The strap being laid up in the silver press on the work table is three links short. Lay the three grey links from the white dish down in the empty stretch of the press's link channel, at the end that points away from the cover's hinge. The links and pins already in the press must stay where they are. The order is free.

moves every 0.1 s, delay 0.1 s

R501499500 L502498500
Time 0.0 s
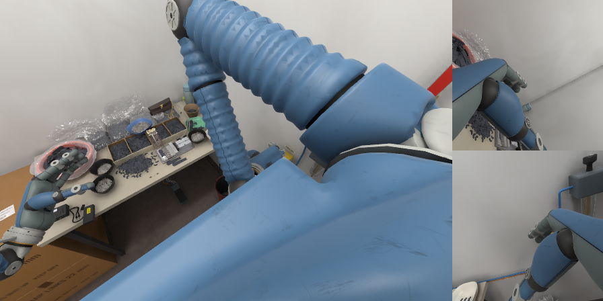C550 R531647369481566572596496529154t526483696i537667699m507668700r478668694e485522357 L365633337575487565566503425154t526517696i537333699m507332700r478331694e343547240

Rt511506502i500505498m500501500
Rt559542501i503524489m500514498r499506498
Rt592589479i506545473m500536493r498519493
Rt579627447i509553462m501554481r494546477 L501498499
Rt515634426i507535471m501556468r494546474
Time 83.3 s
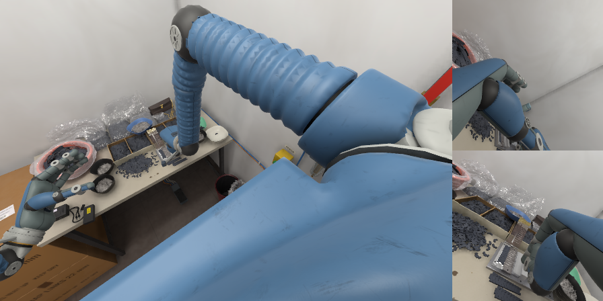C550 R423687408479593528444464575000t537570629i532577698m511570620r481565606e486533356 L366634333574487566567503425154t526517696i537333699m507332700r478331694e345548236

R574487567500499501500e531497523
R584487566499499500500e533497523
R592488563498500498500e535497523
R596489556497501497500e534498521
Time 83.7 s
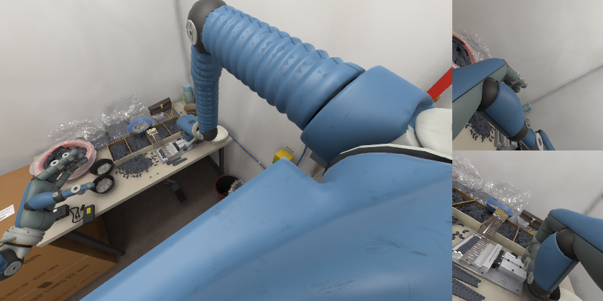C550 R446683430477593528443464574000t537570629i532577699m511570620r481565606e498529364 L366634332574487566567503425154t526517696i537333699m507332700r478331694e345548235

R594489548497502496500e531498518
R587490538496502496500e526498514
R574492528497502495500e521500511
R557494518497502496500e513502507
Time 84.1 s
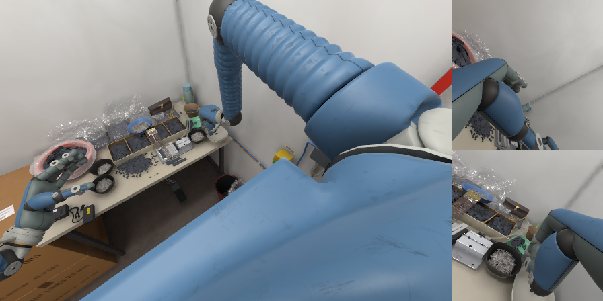C550 R475679447480595524444469577000t537570629i532577699m511570620r481565606e508526371 L365633336576487564565503424154t526517696i537333699m507332700r478331694e341547239

R536496510e507503504
R518497504
hold
hold
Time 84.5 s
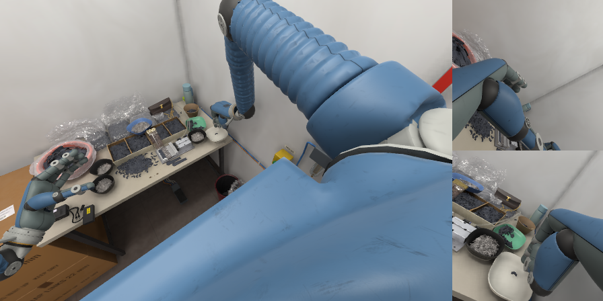C550 R487678452482596522444472578000t537570629i532577699m511570620r481565606e511525373 L366633336575487565566503425154t526517696i537333699m507332700r478331694e342547239

hold
hold
hold
hold
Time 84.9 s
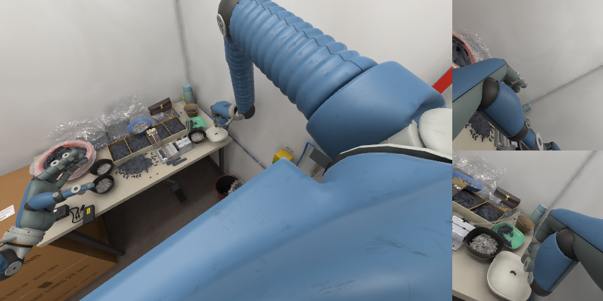C550 R488679451484596522444472578000t537570629i532577699m511570620r481565606e510525372 L365633336576487564565503424154t526517696i537333699m507332700r478331694e341547239

R499498498
hold
hold
hold
hold
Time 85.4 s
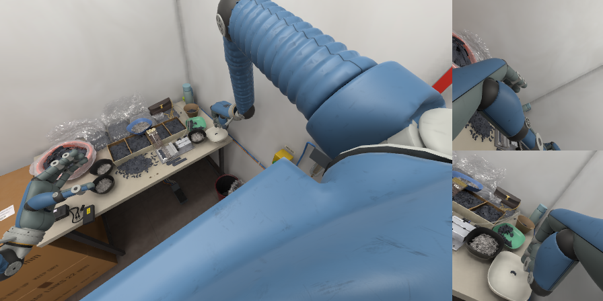C550 R487679450484596522444472578000t537570629i532577699m511570620r481565606e509525372 L365633336576487564565503424154t526517696i537333699m507332700r478331694e341547239

R500506501
R499514503
R499524506500501499500
R498530508
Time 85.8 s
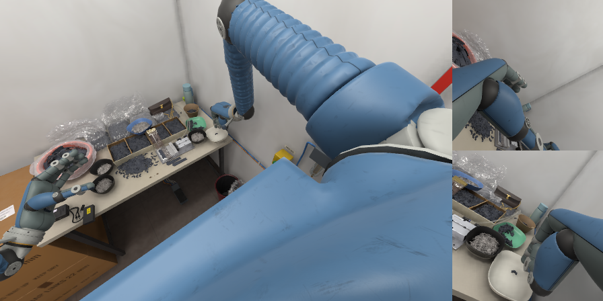C550 R487682452484596522444473578000t537570629i532577699m511570620r481565606e510529374 L366633336575487565566503425154t526517696i537333699m507332700r478331694e343547239

R498532509
R499533509501501500500
R499529508
R499524506
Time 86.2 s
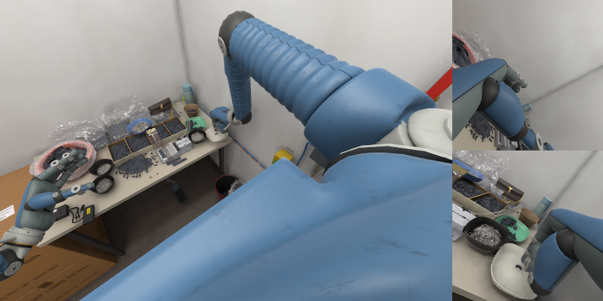C550 R486693454485596522445474579000t537570629i532577699m511570620r481565606e510540373 L365633336575488564565503424154t526517696i537333699m507332700r478331694e341547239

R499517503
R500511501501501500500
hold
R500501499
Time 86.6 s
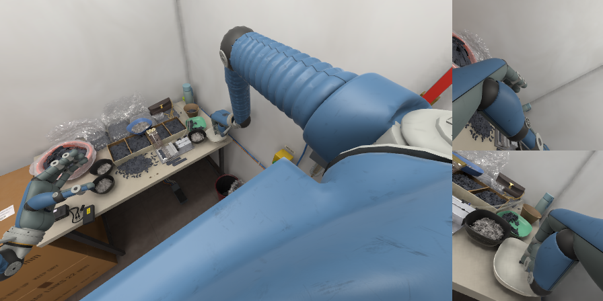C550 R486698456485596522445473579000t537570629i532577699m511570620r481565606e511545373 L365633336576487564565503424154t526517696i537333699m507332700r478331694e341547239

R500499496
R500499493
R500499490i500499500
R500498490
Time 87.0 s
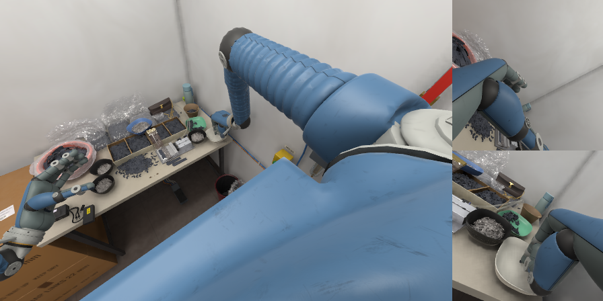C550 R486698455485596523446473579000t537570629i532577699m511570620r481565606e510545373 L365633336576487564565503424154t526517696i537333699m507332700r478331694e341547239

R500498489
R500498490
R500499492i500499500
R500498495
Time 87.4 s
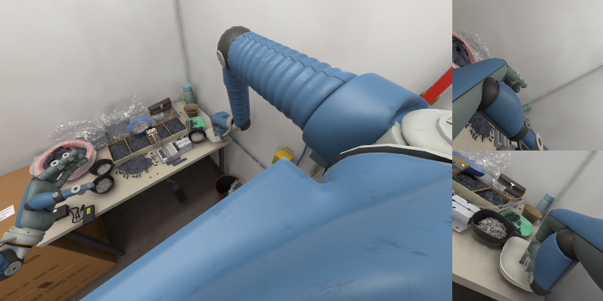C550 R486698452485596523446472579000t537570629i532577698m511570620r481565606e509544373 L365633336576487564565503424154t526517696i537333699m507332700r478331694e341547239

R500493497
R500486499498500499500
R499476500495500497500
R498469501492500494500i500501500
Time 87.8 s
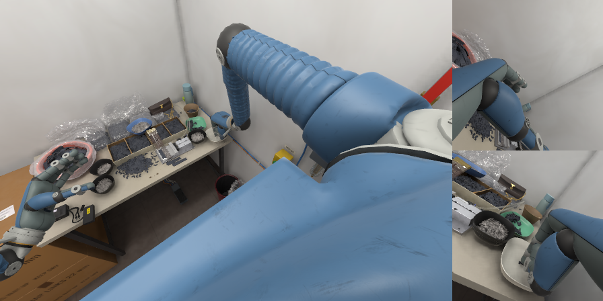C550 R486697451485596522446473579000t537570629i532576698m511570620r481565606e508543373 L365633336576487564565503424154t526517696i537333699m507332700r478331694e341547239

R498463502490500493500
R498461502488500492500
R499465502489500493500e511463500
R499471502492500494500e512472501
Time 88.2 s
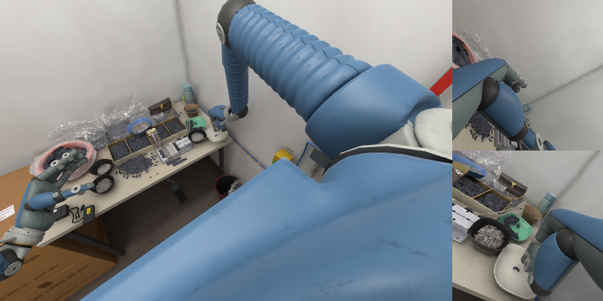C550 R485685451493599510444487582000t537569629i532576698m511570620r481565606e510526372 L365633336576487564565503424154t526517696i537333699m507332700r478331694e341547239

R500481501495500496500e508486501
hold
hold
hold
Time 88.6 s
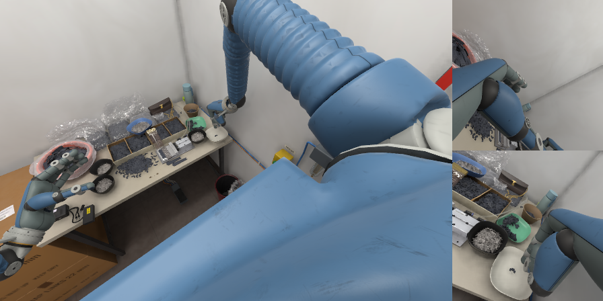C550 R486681452497600506444493582000t537569629i532576698m511570620r481565606e512521372 L365633336576487564565503424154t526517696i537333699m507332700r478331694e341547239

R500498498
hold
Rt500502500i499502501
Rt501504507i498515504
Rt497488545i496535507
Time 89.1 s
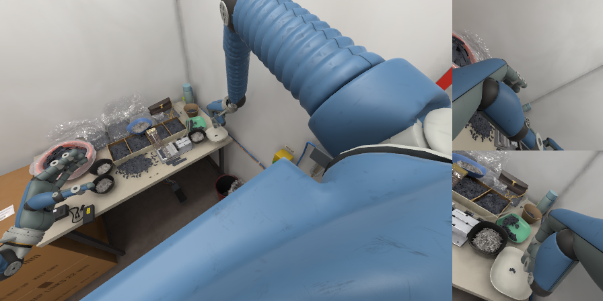C550 R485681451496600506444493582000t537570629i532578699m511570620r481565606e512521372 L365633336576487564565503424154t526517696i537333699m507332700r478331694e341547239

Rt492450567i495564504
Rt491422555i497573496
Rt493427522
Rt497461501i500526494
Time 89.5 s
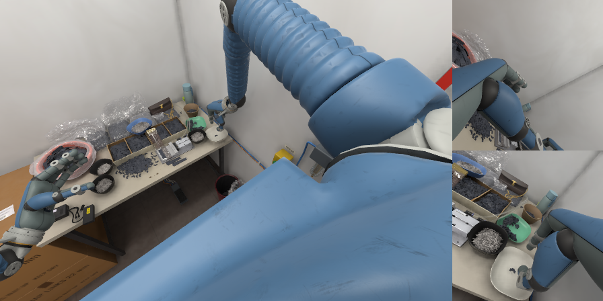C550 R485681451496600506444493582055t529525697i526641704m511570620r481565606e512521372 L365633336576487564565503424154t526517696i537333699m507332700r478331694e341547239

Rt499484497
hold
hold
Rt500510501i500484502
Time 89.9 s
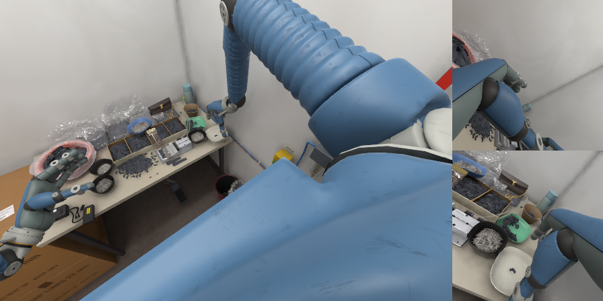C550 R485681451496600506444493582109t526484697i526667697m511570620r481565606e512521372 L365633336576487564565503424154t526517696i537333699m507332700r478331694e341547239

Ri500480502
Rt500513501i500483501
Rt500512500i500487500
Rt500512500i500486500
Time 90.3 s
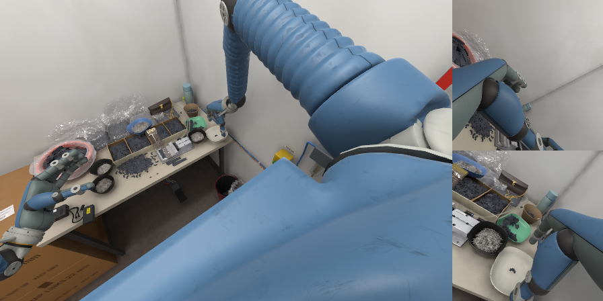C550 R485681451496600506444493582086t527497698i527646699m511570620r481565606e512521372 L365633336576487564565503424154t526517696i537333699m507332700r478331694e341547239

Rt500512500i500487500
Rt500512500i500487500
Rt500511500i500487496
Rt500510500i501488491
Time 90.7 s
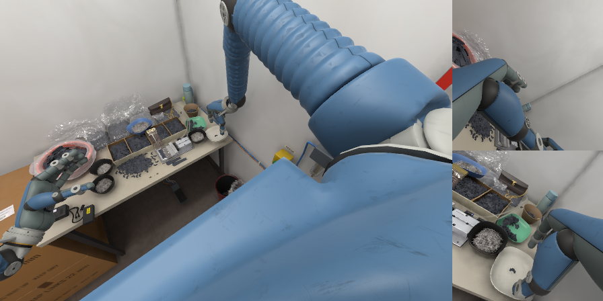C550 R485681451496600506444493582061t527513698i527628699m511570620r481565606e512521372 L365633336576487564565503424154t526517696i537333699m507332700r478331694e341547239

Rt500510500i503487481
Rt500510497i503489483
Rt501510493i503490490
Rt502510486i502490497
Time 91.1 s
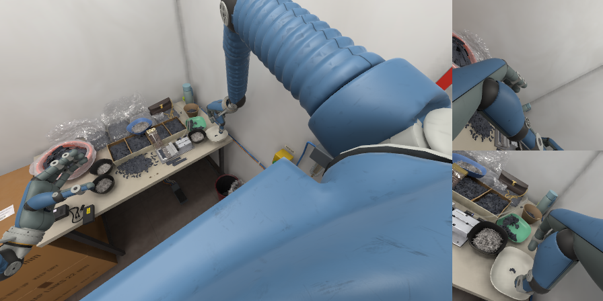C550 R485681451496600506444493582039t527526697i530610679m511570620r481565606e512521372 L365633336576487564565503424154t526517696i537333699m507332700r478331694e341547239

Rt502510481i501488500
Rt501512485i501488500
Rt500510492i501490500
Rt500508498i501495500
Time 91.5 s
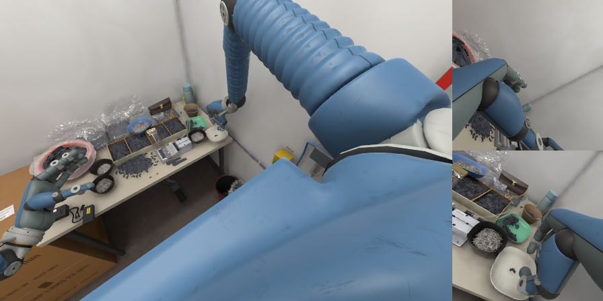C550 R485681451496600506444493582017t529540677i532597679m511570620r481565606e512521372 L365633336576487564565503424154t526517696i537333699m507332700r478331694e341547239

Rt500506500i500497500
Rt500504500i500498500
Rt500511500
Rt500502499i500498499
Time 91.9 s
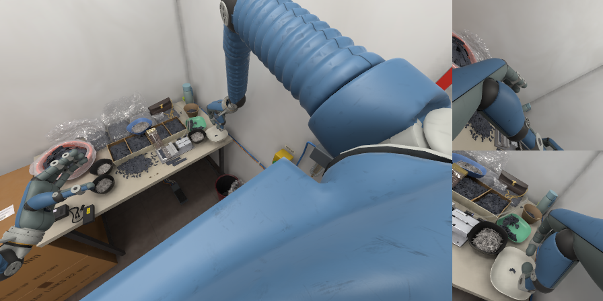C550 R485681451496600506444493582008t529548676i533593679m511570620r481565606e512521372 L365633336576487564565503424154t526517696i537333699m507332700r478331694e341547239

Rt501503499i501496499m500500496r500500496
Rt500504500i500499500m500501500r500499500
Rm500500501
Rt500505500
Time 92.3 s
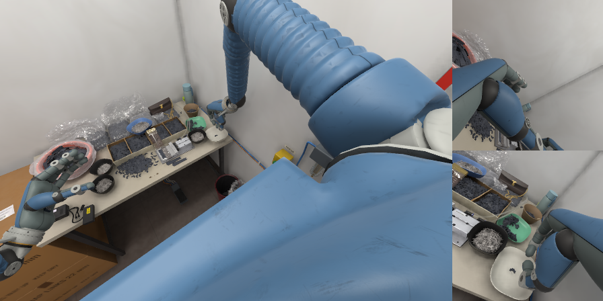C550 R485681451496600506444493582002t529553676i533590678m511570617r481565604e512521372 L365633336576487564565503424154t526517696i537333699m507332700r478331694e341547239

Rt500500499
Rt501501499i501497499m500500497r500501497
Rt500502500i500501500m500500501r500501500
Rt500502501i500501500m500500501
hold
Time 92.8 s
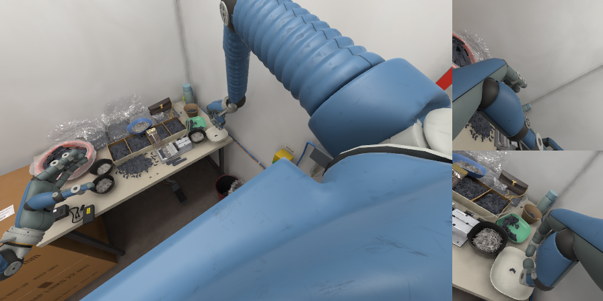C550 R485681451496600506444493582000t530558675i533591678m511570619r481565605e512521372 L365633336576487564565503424154t526517696i537333699m507332700r478331694e341547239

hold
R500501499
R500505498
R499511498
R499516498
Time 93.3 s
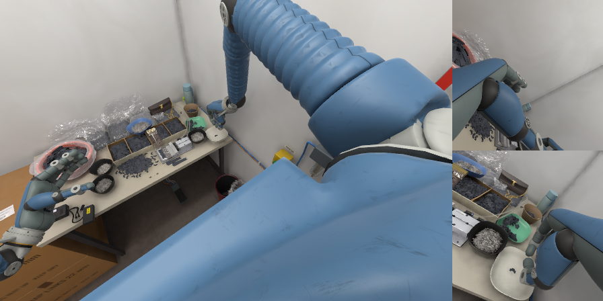C550 R485681451496600506444493582000t530558676i533592679m511570619r481565606e512521372 L365633336576487564565503424154t526517696i537333699m507332700r478331694e341547239

R498520498
R498522498501500500500
R498519498
R499515497
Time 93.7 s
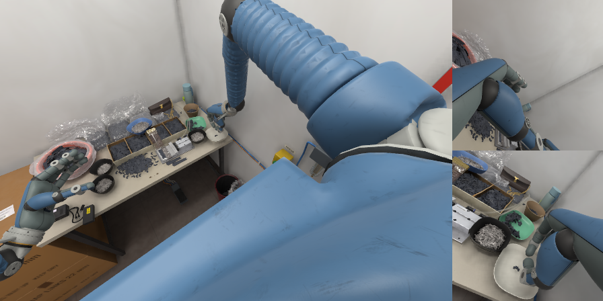C550 R485687451496600506444493582000t530558676i533592679m511570619r481565606e511527373 L365633336575487564565503424154t526517696i537333699m507332700r478331694e341547239

R499509498
R500505498
R500502498
R500500499
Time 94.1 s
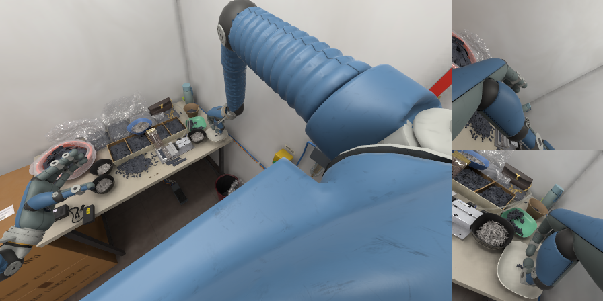C550 R484692451496600506444493582000t530558676i533592679m511570619r481565606e510532372 L365633336576487564565503424154t526517696i537333699m507332700r478331694e341547239

hold
hold
hold
R501507498
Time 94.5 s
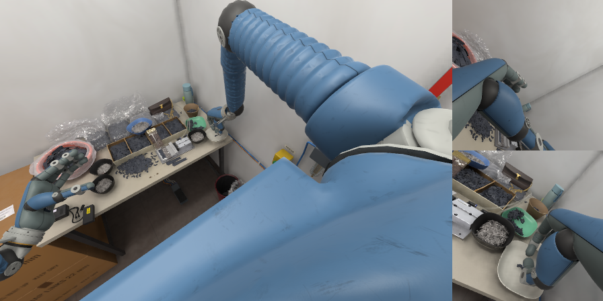C550 R484692451497600506444493582000t530558676i533592679m511570619r481565606e510532373 L365633336576487564565503424154t526517696i537333699m507332700r478331694e341547239

R501516498500499501500
R501524498
R501526498
R501521499
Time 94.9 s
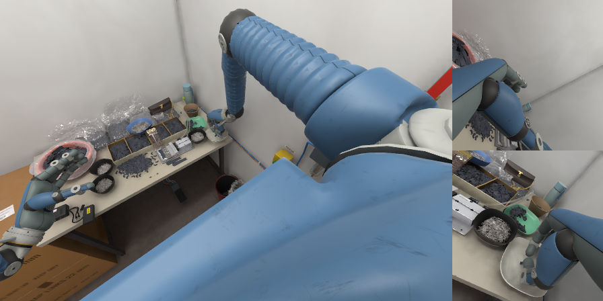C550 R484698451496600506443493582000t530558676i533592679m511570619r481565606e511536373 L365633336575487564565503424154t526517696i537333699m507332700r478331694e341547239

R501515498501500500500
R500509498
R500505498
R500502499
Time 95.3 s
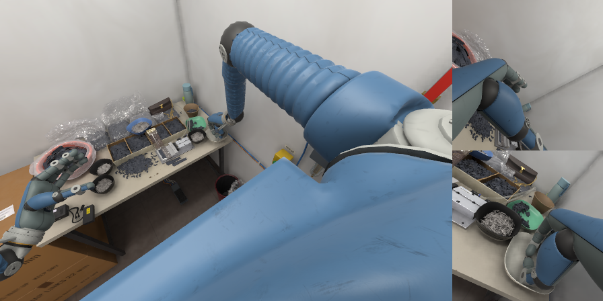C550 R484703451496600506443492582000t530558676i533592679m511570619r481565606e510543373 L365633336576487564565503424154t526517696i537333699m507332700r478331694e341547239

hold
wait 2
Rt500504500i500495500
hold
Rt500504500i500495500
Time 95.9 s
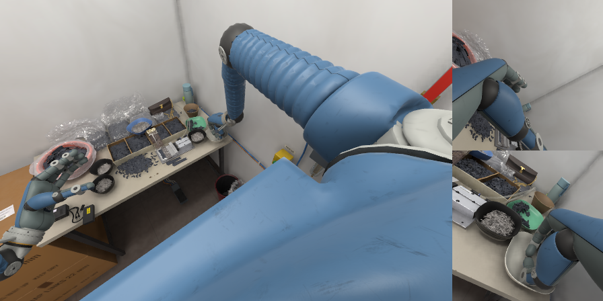C550 R484703452496600507442492581000t530559676i533591678m511570619r481565606e511543375 L366633336575487565566503425154t526517696i537333699m507332700r478331694e343547239

Rt500500499i500499500
Rt500502498i500498498m500500498r500500498
Rt500503498i500497498m500499495r500500495
Rm500499495
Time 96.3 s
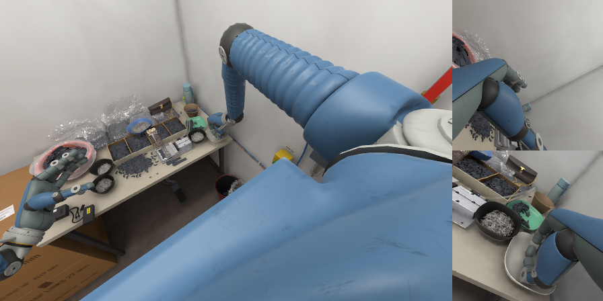C550 R484703452496600507442492581000t530560676i533589678m511570618r481565605e511543375 L366633336575487565566503425154t526517696i537333699m507332700r478331694e343547239

Rm500500495r500500495
Rm500500495r500501495
hold
Rm500500495r500501496
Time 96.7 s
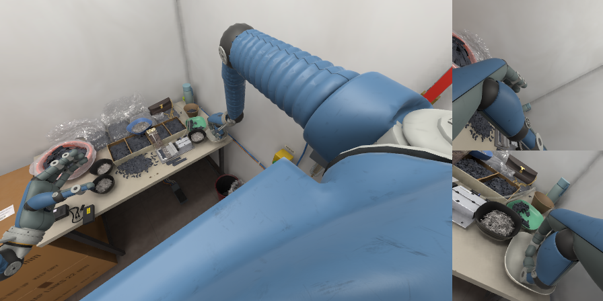C550 R484703451496600507443492582000t530560676i533589678m511569611r481566598e510543374 L365633336576487564565503424154t526517696i537333699m507332700r478331694e341547239

Rm500500495r500501496
hold
Rm500501497r500501498
R501498498
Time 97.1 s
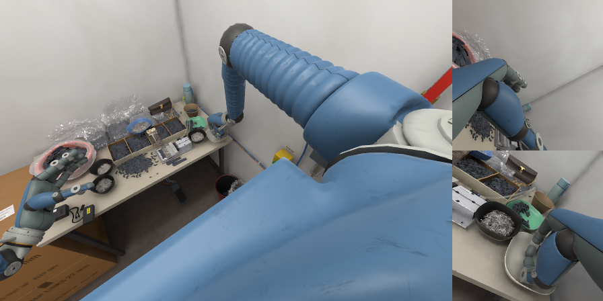C550 R484703451496600507443492582000t530560676i533589678m511569606r481567593e510543373 L365633336576487564565503424154t526517696i537333699m507332700r478331694e341547239

R501494497
R501489498
R500483498
R499476499
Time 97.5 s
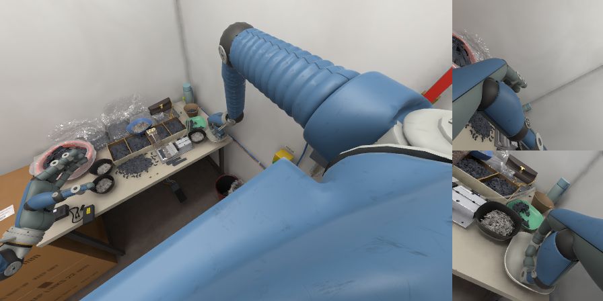C550 R485703451496600507443492582000t530561676i533589679m511570605r481567593e510542373 L365633336576487564565503424154t526517696i537333699m507332700r478331694e341547239

R499470498e500479499
R500468498e501477499
R500469498e502478499
R500477498e504487501
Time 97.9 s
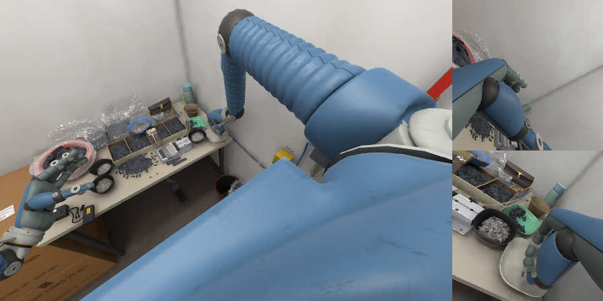C550 R484694451496600507443492582000t530561676i533589679m511570605r481567593e509532372 L365633336576487564565503424154t526517696i537333699m507332700r478331694e341547239

hold
hold
hold
hold
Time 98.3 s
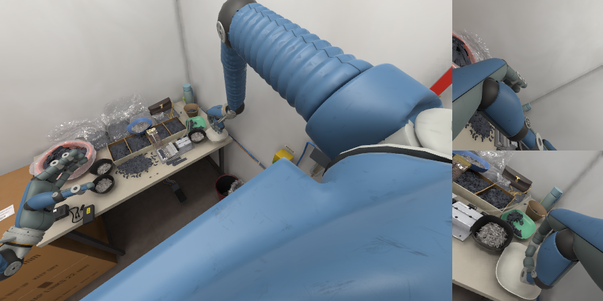C550 R484689451496600507443492582000t530561676i533589679m511570605r481567593e510529372 L365633336576487564565503424154t526517696i537333699m507332700r478331694e341547239

hold
R494493493
R487488488m500501500
R476483480m500501501r500500501
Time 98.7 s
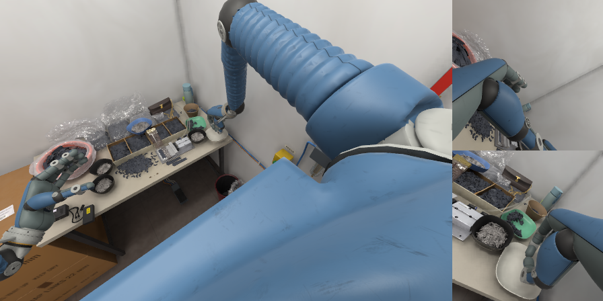C550 R484689451496600507443492582000t530561676i533589679m511570605r481567593e510529372 L365633336576487564565503424154t526517696i537333699m507332700r478331694e341547239

R468481474t500502499
R460485469500497499500m500500502r500500502
R455490465499496499500
R452494463499494499500i500498499r500499501
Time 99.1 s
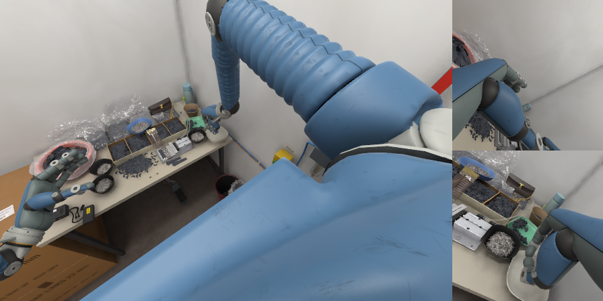C550 R474684443496600507442492581000t530561676i533589679m511571606r481567594e499523366 L365633336576487564565503424154t526517696i537333699m507332700r478331694e341547239

R451497462499494500500e467502478
R451499461500494500500
R451499461500494500500
R452500461500494500500m500500502r500500501
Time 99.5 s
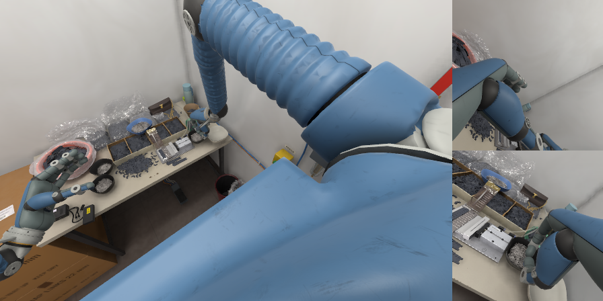C550 R458683432496600507438492578000t530561676i533589679m511571606r481567595e488522357 L365633336576487564565503424154t526517696i537333699m507332700r478331694e341547239

R453500462499494500500
R454501464499494501500
R456502466499495501500
R458504467
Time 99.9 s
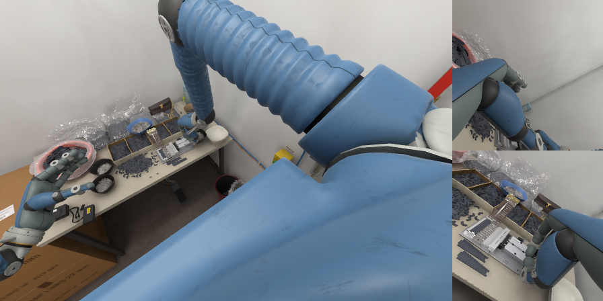C550 R445685420496600506432493573000t530561676i533589679m511571608r481567596e482523350 L366634332574487566567503425154t526517696i537333699m507332700r478331694e345548235

R461505469
R463507470e485513487
R465508472e492512494
R468508473e495513498
